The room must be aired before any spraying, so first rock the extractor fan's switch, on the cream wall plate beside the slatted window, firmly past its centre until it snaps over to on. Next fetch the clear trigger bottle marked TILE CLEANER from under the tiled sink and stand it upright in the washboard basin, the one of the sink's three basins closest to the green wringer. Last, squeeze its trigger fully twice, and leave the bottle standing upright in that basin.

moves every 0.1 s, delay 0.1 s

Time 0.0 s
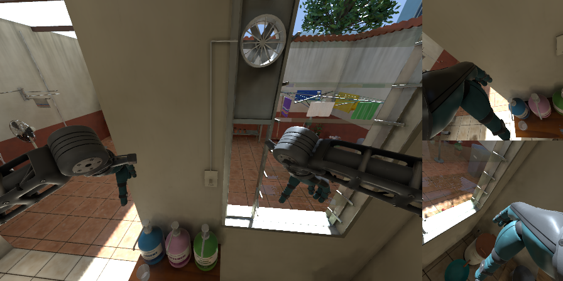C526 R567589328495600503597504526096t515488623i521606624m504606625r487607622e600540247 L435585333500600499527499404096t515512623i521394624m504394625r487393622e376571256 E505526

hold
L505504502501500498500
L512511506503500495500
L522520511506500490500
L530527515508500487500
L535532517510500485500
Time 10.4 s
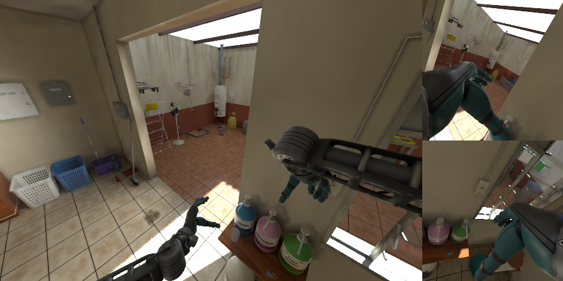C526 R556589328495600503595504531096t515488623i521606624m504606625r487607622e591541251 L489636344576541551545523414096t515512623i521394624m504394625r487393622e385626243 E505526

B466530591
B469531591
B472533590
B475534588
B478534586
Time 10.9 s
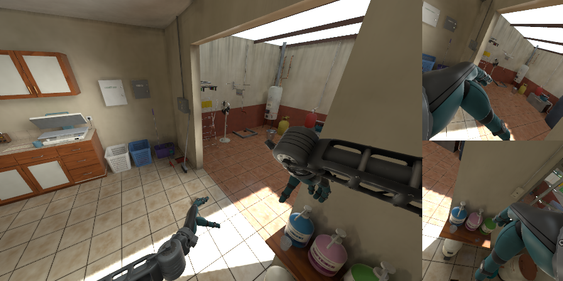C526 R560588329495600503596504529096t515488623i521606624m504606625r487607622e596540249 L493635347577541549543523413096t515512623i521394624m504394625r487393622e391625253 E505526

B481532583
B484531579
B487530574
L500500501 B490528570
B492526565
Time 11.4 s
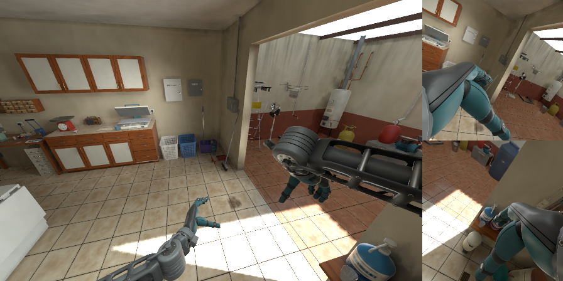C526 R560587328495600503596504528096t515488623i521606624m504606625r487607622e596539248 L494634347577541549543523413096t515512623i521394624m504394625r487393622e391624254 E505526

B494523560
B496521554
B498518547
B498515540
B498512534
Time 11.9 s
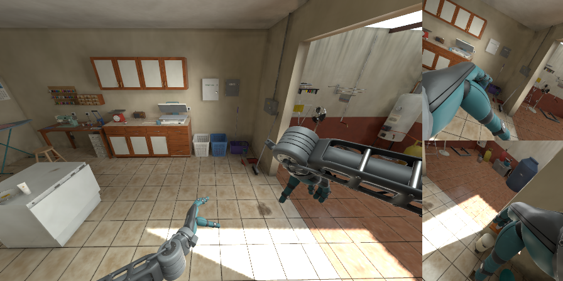C526 R559589331495600503596504527096t515488623i521606624m504606625r487607622e593540250 L492635350578541548542523412096t515512623i521394624m504394625r487393622e388626258 E505526

B499509527
B500507520
B500504512
hold
B500501505
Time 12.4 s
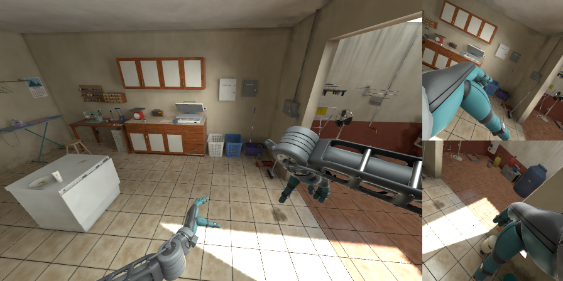C526 R565587330495600503596504526096t515488623i521606624m504606625r487607622e599539249 L499634349578541547541523412096t515512623i521394624m504394625r487393622e394624258 E505526

B500503510
B500507518
B500510525
B500512532
B501514540
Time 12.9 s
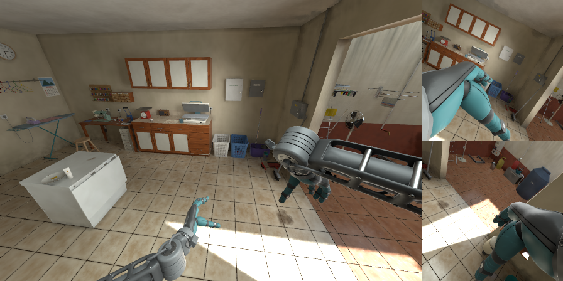C526 R563588330495600503596504528096t515488623i521606624m504606625r487607622e597540251 L497635348577541549543523413096t515512623i521394624m504394625r487393622e392625254 E505526

B502517546
B502520553
B502523558
B504526564
B507529569
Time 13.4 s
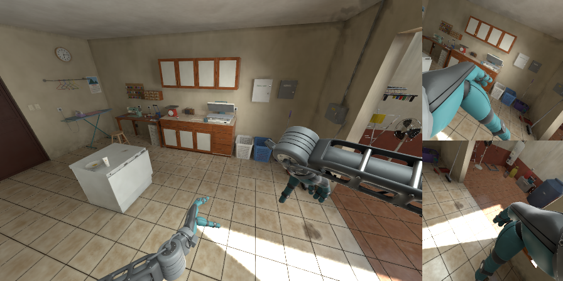C526 R556582331495600503595504530096t515488623i521606624m504606625r487607622e590534255 L489629348576541550545523414096t515512623i521394624m504394625r487393622e385619251 E505526

B508531574
B510533578
B513534582
B516536585
B518537587
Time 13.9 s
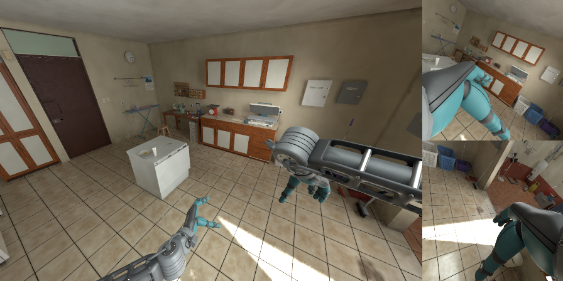C527 R560586332495600503596504528096t515488623i521606624m504606625r487607622e596538252 L494633350577541548542523412096t515512623i521394624m504394625r487393622e390623258 E505526

B521537589
B524536590
B527534591
B529533592
B531531591
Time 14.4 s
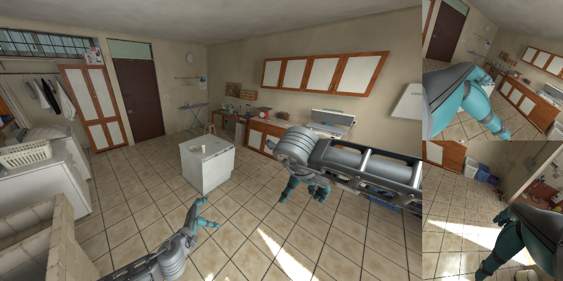C527 R551587337495600503595504532096t515488623i521606624m504606625r487607622e586539262 L484634353575541551546523414096t515512623i521394624m504394625r487393622e381624254 E505526

B532528590
B533525588
B532522586
B532519583
B531516580
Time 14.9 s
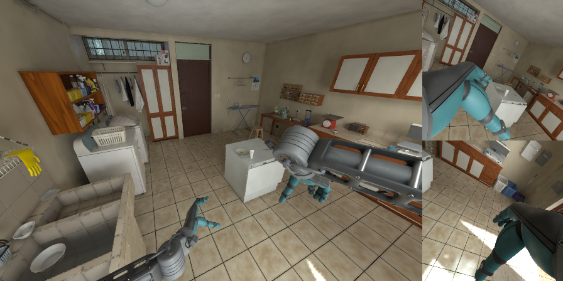C526 R553587339495600503595504531096t515488623i521606624m504606625r487607622e588539265 L486634356576541551546523414096t515512623i521394624m504394625r487393622e383624258 E505526

B530514576
B528511571
B526508566
B524506560
B521505555
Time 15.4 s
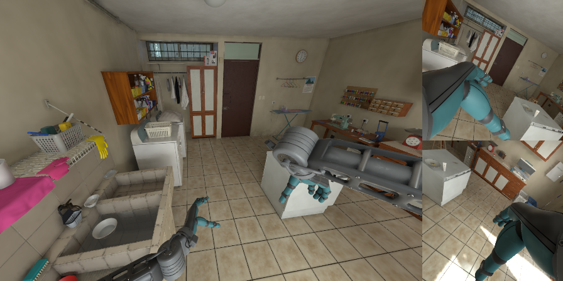C528 R556591333495600503596504529096t515488623i521606624m504606625r487607622e591543256 L489638350577541549543523413096t515512623i521394624m504394625r487393622e385628255 E505526

B518503549
B515502542
B513501535
B510501528
B507500521
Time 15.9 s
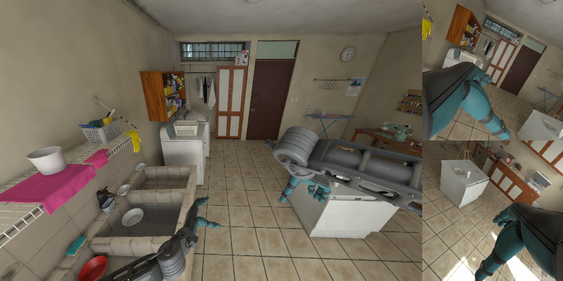C527 R565588331495600503596504527096t515488623i521606624m504606625r487607622e599540250 L498635350578541548541523412096t515512623i521394624m504394625r487393622e394625259 E505526

B504500513
B502500506
hold
hold
hold
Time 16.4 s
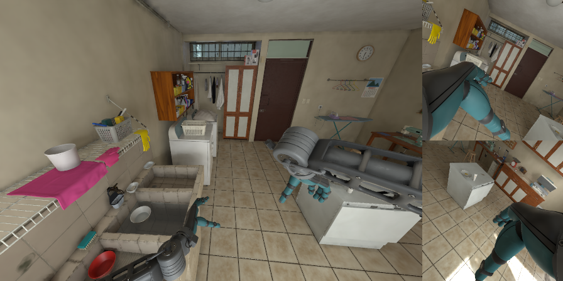C527 R565584329495600503596504526096t515488623i521606624m504606625r487607622e599536248 L499631349578541547541523412096t515512623i521394624m504394625r487393622e394621258 E505526

hold
hold
hold
hold
E510510
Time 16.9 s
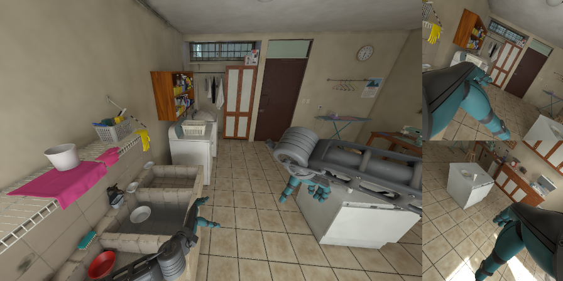C527 R565584329495600503596504526096t515488623i521606624m504606625r487607622e599536248 L499631349578541547541523412096t515512623i521394624m504394625r487393622e394621258 E505526

E535534
E569568
E601600
E619619
E620619
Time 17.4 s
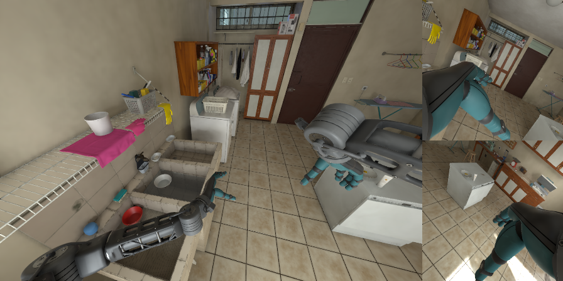C534 R585587321495600504599504512096t515488623i521606624m504606625r487607622e607538235 L523634350584541535527523407096t515512623i521394624m504394625r487393622e406624276 E521542

E601600
E567566
hold
hold
hold
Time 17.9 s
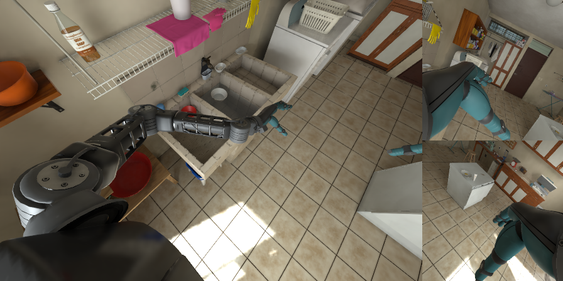C565 R617575275498600506592504460096t515488623i521606624m504606625r487607622e593526190 L577622331591541488477523406096t515512623i521394624m504394625r487393622e439612326 E545566

hold
hold
hold
hold
hold
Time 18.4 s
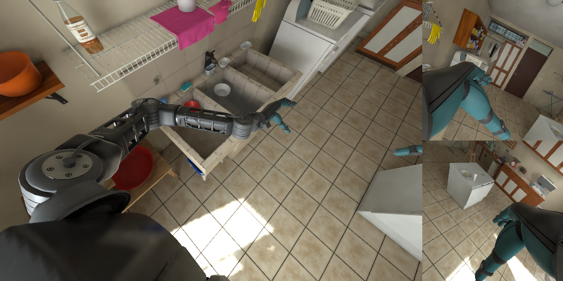C566 R617572271498600506591504458096t515488623i521606624m504606625r487607622e591524187 L579619328590541486475523406096t515512623i521394624m504394625r487393622e440609326 E545566

hold
hold
hold
hold
hold
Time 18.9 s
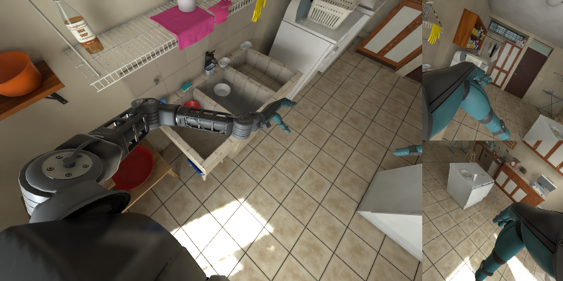C566 R617572271498600506591504458096t515488623i521606624m504606625r487607622e591524187 L579619328590541486475523406096t515512623i521394624m504394625r487393622e440609326 E545566

hold
hold
hold
hold
hold
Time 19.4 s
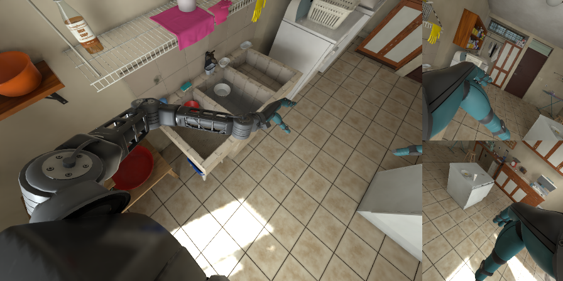C566 R617572271498600506591504458096t515488623i521606624m504606625r487607622e591524187 L579619328590541486475523406096t515512623i521394624m504394625r487393622e440609326 E545566

hold
hold
L499502500
L498507498499501501500
L496515496497503503500
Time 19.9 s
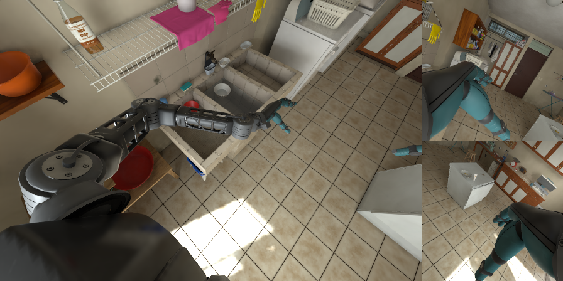C566 R617572271498600506591504458096t515488623i521606624m504606625r487607622e591524187 L579619328590541486475523406096t515512623i521394624m504394625r487393622e440609326 E545566

L493524493496505504500e490506497
L489533491494507505500e486510494
L485540487493508506500e483512492
L481545484491509506500e480511492
L476549480490510506500e476511491
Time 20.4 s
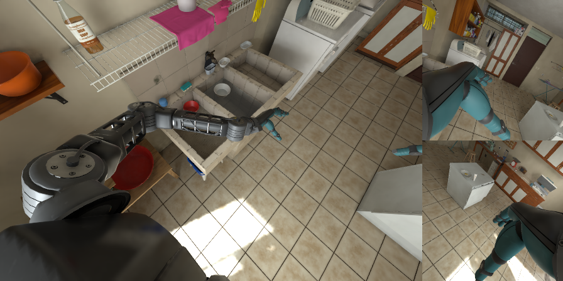C566 R617572271498600506591504458096t515488623i521606624m504606625r487607622e591524187 L575632324585545474465514407096t515512623i521394624m504394625r487393622e435613324 E545566

L470551478488511505500e472511489
L465550475487512504500e470510488
L461549473485511502500e467509486
L457546471485510500500e466507485
L452542472484509498500e464505484
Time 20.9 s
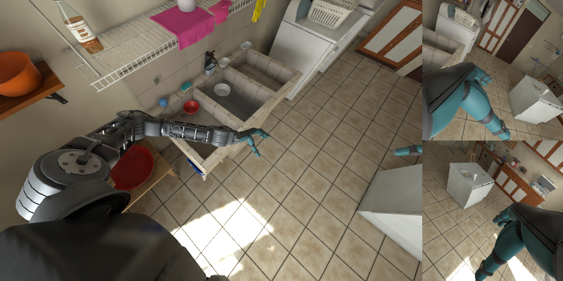C566 R617572271498600506591504458096t515488623i521606624m504606625r487607622e591524187 L557659309574541447446489416096t515512623i521394624m504394625r487393622e418619316 E545566

L448536475484507496500
L446530478484503494500
L444525482486500492500e462497483
L441521487487496491500e462493483
L440517495489492491500e464489485
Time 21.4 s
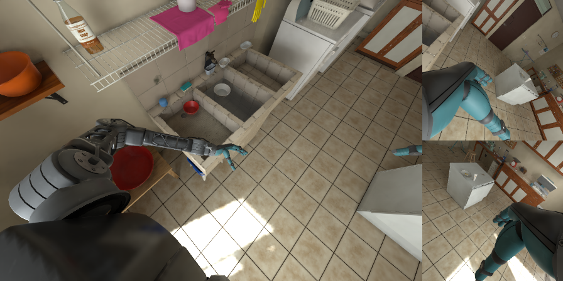C566 R617572271498600506591504458096t515488623i521606624m504606625r487607622e591524187 L533673298573521435439475425096t515512623i521394624m504394625r487393622e402619309 E545566

L439513500491489491500e466486485
L438512505494486492500e468484486
L436510510496484493500e470482488
L435509514499482495500e473481490
L434507517502480497500e476480491
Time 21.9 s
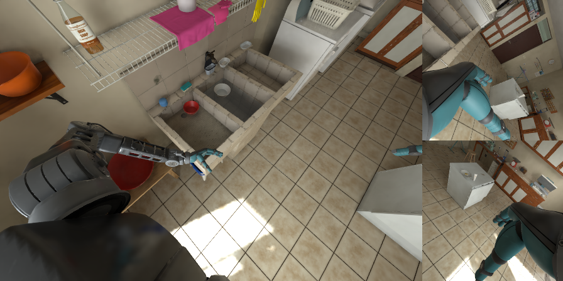C566 R618575272498600506591504458096t515488623i521606624m504606625r487607622e591526188 L503681301586502449452473417096t515512623i521394624m504394625r487393622e386614305 E545566

L434506518504479500500e479479493
L435505518505479502500e482479495
L437504518507480503500
L440502517508482504500
L444501515508483506500
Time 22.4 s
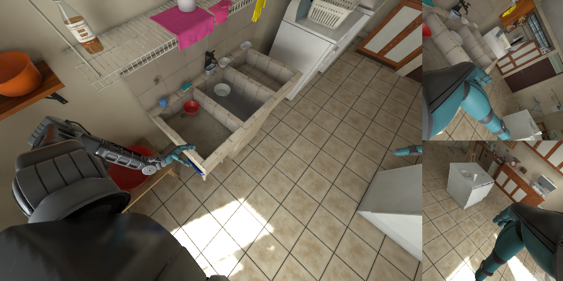C566 R617572271498600506591504458096t515488623i521606624m504606625r487607622e591524187 L469682310598505483485480403096t515512623i521394624m504394625r487393622e375601299 E545566

L448500513508485506500
L454499511508486506500
L460498510507488506500
L467497508506490506500
L475498505505493505500
